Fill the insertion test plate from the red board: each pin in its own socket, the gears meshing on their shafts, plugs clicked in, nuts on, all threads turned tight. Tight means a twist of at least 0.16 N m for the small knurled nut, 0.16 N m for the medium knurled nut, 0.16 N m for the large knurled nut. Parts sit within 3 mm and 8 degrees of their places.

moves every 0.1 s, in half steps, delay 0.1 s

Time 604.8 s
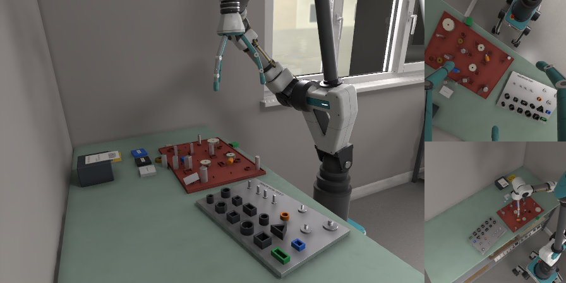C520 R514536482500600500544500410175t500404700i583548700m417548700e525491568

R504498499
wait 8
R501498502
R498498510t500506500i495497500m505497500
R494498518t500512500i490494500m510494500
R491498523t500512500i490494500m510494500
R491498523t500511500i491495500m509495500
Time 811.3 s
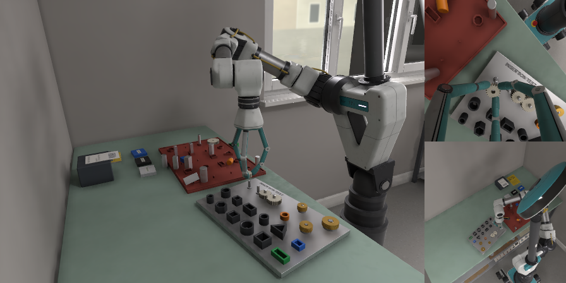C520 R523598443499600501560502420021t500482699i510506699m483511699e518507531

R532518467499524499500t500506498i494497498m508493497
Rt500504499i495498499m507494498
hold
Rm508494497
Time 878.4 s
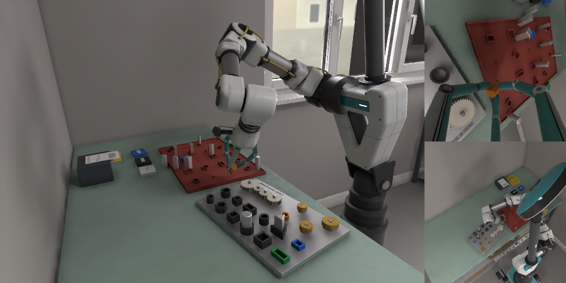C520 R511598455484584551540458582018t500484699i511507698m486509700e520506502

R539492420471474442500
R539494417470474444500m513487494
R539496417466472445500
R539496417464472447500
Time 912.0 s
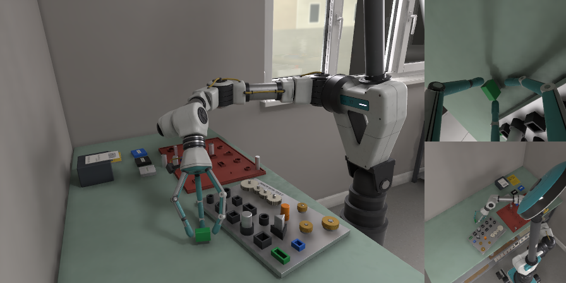C520 R488610392507580440583528547048t500468699i524514699m473516699e505551523

R503456500501500499500t500503500i500500501m502498500
R503438497507504498500t500505500i497498501m504497500
R503432494514508496500t500505500i495497500
R502444486528518493500t500505500i495497499m504498500e509428439
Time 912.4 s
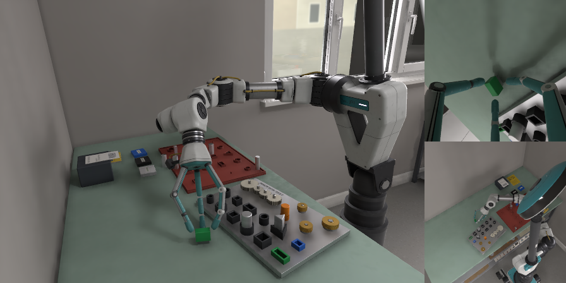C520 R488605393507580440584527547046t500471699i525515700m475514699e506548522

R502464483539524489500t500502500
R500476479548532489500t500506499i491495498m508496498
R500482479553534491500t500501500i499500500m501500500
R500482479553536494500t500505499i496498499m505497499
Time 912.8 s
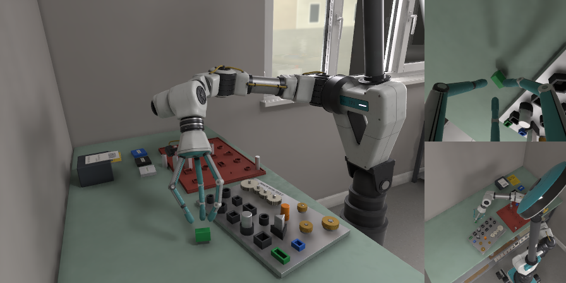C520 R487599391506590457591513540029t500478699i517510698m482511698e508535506

R502484477554538497500t500499501i503502501m498501501
R500486479551538500500
R502486480547536502500
R502486483540530503500t500499500
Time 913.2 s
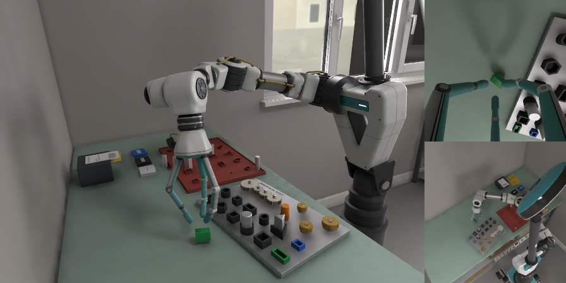C520 R486598390503598480597502525032t500478700i519511699m481511699e514529489

R504490487531522504500
R504492493519514503500
hold
R503496500504504501500
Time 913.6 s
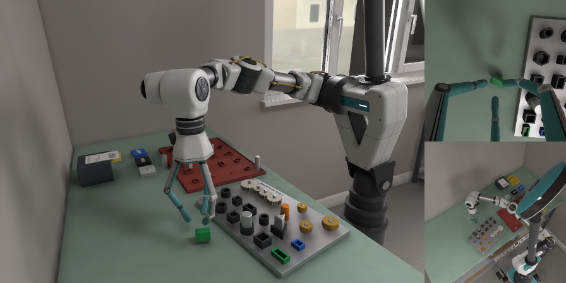C520 R486597389501600498599499512033t500477700i520512699m480511699e522529473

hold
hold
hold
R501516501501502501500
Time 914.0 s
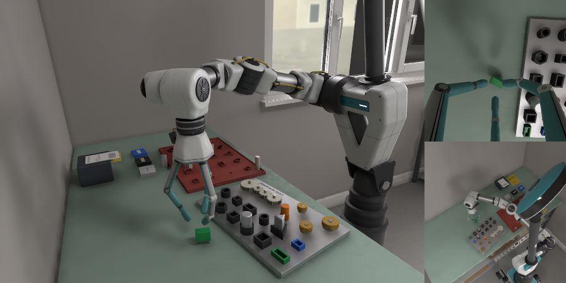C520 R486596389501600500599499510033t500477700i520512699m480511699e523529471

R501534501500504503500
R501550501
R501554501
R503552500500502500500
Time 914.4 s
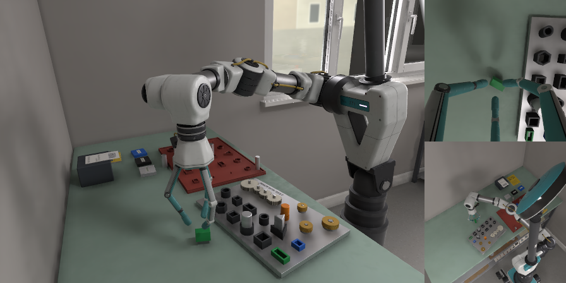C520 R486600389500600500600500509033t500477700i520512699m480511699e522531471

R504546498
R504532498
hold
hold
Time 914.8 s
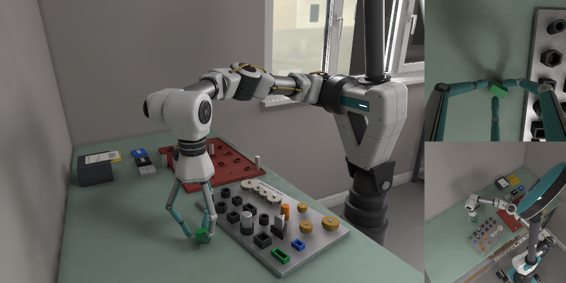C520 R486608389500600500600500508033t500477700i520512699m480511699e521534472

Rt500503500i498499500m502499500
Rt500505500i496498500m504498500
Rt500505500i496498500m504498500
Rt500505500i496497500m504498500
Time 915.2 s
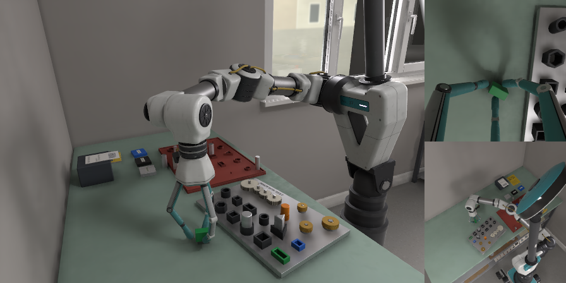C520 R486609389500600500600500508029t500480700i518511699m482510699e521534472

Rt500505500i496497500m504498500
Rt500505500i496498500m504498500
Rt500501500i496498500m504497500
Rt500504498i496497498m504497498
